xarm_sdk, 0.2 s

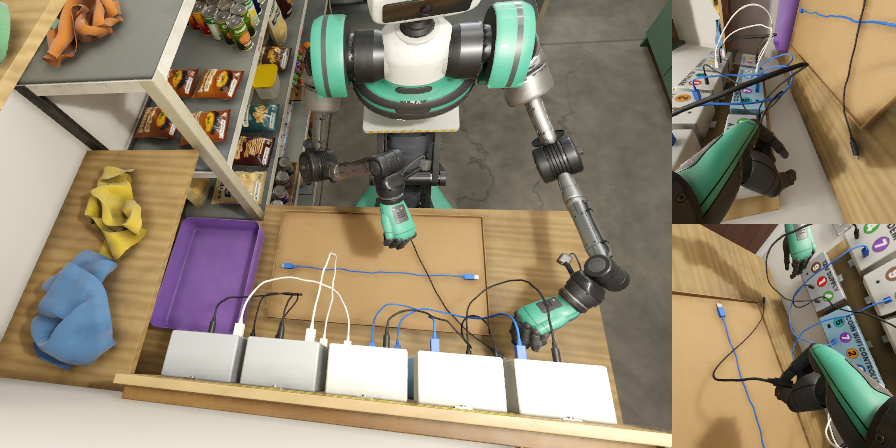R 434 -37 177, 13 -23 -97, 85 52 -1, 0, tips 15 41 124, 17 52 126, 6 44 65, -10 42 58, -22 41 53. L 667 253 167, 68 -3 -74, -7 99 -10, 9, tips 15 -30 124, 15 -64 126, 6 -43 74, -10 -40 66, -21 -39 58. Base. Camera 770 -41 1034, -40 -16 -90, -9 99 -14
right.set_servo_cartesian([433.6, -36.9, 176.5, -179.4, 15.1, 121.5])
right.set_gripper_position(0)
right.move_thumb(14.5, 41.2, 123.9)
right.move_index(17.2, 51.9, 125.6)
right.move_middle(6.2, 44.0, 65.3)
right.move_ring(-10.0, 41.9, 57.8)
right.move_little(-22.0, 41.0, 52.6)
left.set_servo_cartesian([666.8, 252.9, 166.9, -172.1, 42.0, -170.8])
left.set_gripper_position(79)
left.move_thumb(14.6, -29.5, 124.5)
left.move_index(15.0, -63.9, 125.7)
left.move_middle(6.5, -43.0, 73.8)
left.move_ring(-9.8, -40.2, 65.6)
left.move_little(-21.4, -38.9, 58.3)
base.move(0.0, 0.0, 0.0)

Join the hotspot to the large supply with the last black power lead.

right.set_servo_cartesian([424.7, -60.2, 140.5, -179.5, 15.1, 116.0])
right.set_gripper_position(1)
right.move_thumb(16.0, 46.4, 122.5)
right.move_index(17.4, 46.3, 123.4)
right.move_middle(6.2, 44.5, 65.0)
right.move_ring(-10.1, 41.9, 57.7)
right.move_little(-21.2, 40.9, 52.0)
left.set_servo_cartesian([660.6, 261.5, 130.4, -175.6, 46.7, -169.9])
left.set_gripper_position(87)
left.move_thumb(14.6, -29.1, 124.5)
left.move_index(14.6, -64.6, 125.7)
left.move_middle(6.4, -43.9, 74.8)
left.move_ring(-9.9, -40.2, 65.6)
left.move_little(-21.1, -39.1, 58.4)
base.move(0.1, 0.0, 0.0)
